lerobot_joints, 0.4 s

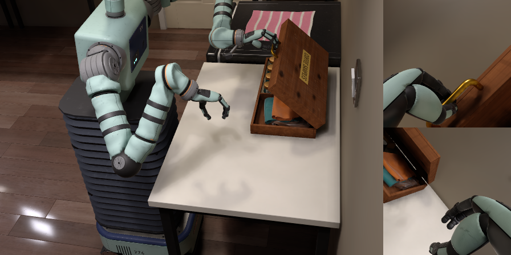R joints 26 44 3 143 86 -127 78, 423 -249 191, 17 3 -98, 97 14 18, 35, tips 12 16 104, 18 63 105, 3 63 105. L joints 95 57 -102 124 21 -106 151, 570 126 223, 81 -2 -58, -58 1 -81, 0, tips 13 -35 102, 17 -45 104, 4 -46 103. Torso joints 241. Base. Camera 692 -1387 1087, -23 75 -62, 97 22 -10
{"right_j1.pos": 25.8, "right_j2.pos": 43.7, "right_j3.pos": 3.1, "right_j4.pos": 143.0, "right_j5.pos": 86.2, "right_j6.pos": -127.4, "right_j7.pos": 78.4, "right_grip.pos": 43, "right_thumb_x.pos": 12.1, "right_thumb_y.pos": 15.6, "right_thumb_z.pos": 104.3, "right_index_x.pos": 18.1, "right_index_y.pos": 63.2, "right_index_z.pos": 105.1, "right_middle_x.pos": 3.0, "right_middle_y.pos": 62.6, "right_middle_z.pos": 105.3, "left_j1.pos": 94.7, "left_j2.pos": 56.9, "left_j3.pos": -102.5, "left_j4.pos": 124.0, "left_j5.pos": 21.5, "left_j6.pos": -105.7, "left_j7.pos": 151.0, "left_grip.pos": 0, "left_thumb_x.pos": 13.1, "left_thumb_y.pos": -35.2, "left_thumb_z.pos": 102.2, "left_index_x.pos": 16.7, "left_index_y.pos": -45.1, "left_index_z.pos": 103.8, "left_middle_x.pos": 4.0, "left_middle_y.pos": -45.6, "left_middle_z.pos": 103.2, "t1.pos": 241.0, "forward.pos": 0.0, "left.pos": 0.0, "turn_left.pos": 0.0}

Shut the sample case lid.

{"right_j1.pos": 25.4, "right_j2.pos": 43.7, "right_j3.pos": 3.2, "right_j4.pos": 143.4, "right_j5.pos": 86.1, "right_j6.pos": -127.4, "right_j7.pos": 78.4, "right_grip.pos": 43, "right_thumb_x.pos": 12.2, "right_thumb_y.pos": 15.3, "right_thumb_z.pos": 104.3, "right_index_x.pos": 18.0, "right_index_y.pos": 62.5, "right_index_z.pos": 105.0, "right_middle_x.pos": 3.0, "right_middle_y.pos": 61.9, "right_middle_z.pos": 105.2, "left_j1.pos": 84.6, "left_j2.pos": 56.1, "left_j3.pos": -98.1, "left_j4.pos": 127.4, "left_j5.pos": 17.2, "left_j6.pos": -112.3, "left_j7.pos": 150.3, "left_grip.pos": 0, "left_thumb_x.pos": 13.1, "left_thumb_y.pos": -42.9, "left_thumb_z.pos": 99.3, "left_index_x.pos": 16.7, "left_index_y.pos": -39.4, "left_index_z.pos": 101.4, "left_middle_x.pos": 3.9, "left_middle_y.pos": -43.2, "left_middle_z.pos": 101.9, "t1.pos": 242.1, "forward.pos": -0.1, "left.pos": 0.1, "turn_left.pos": 0.0}
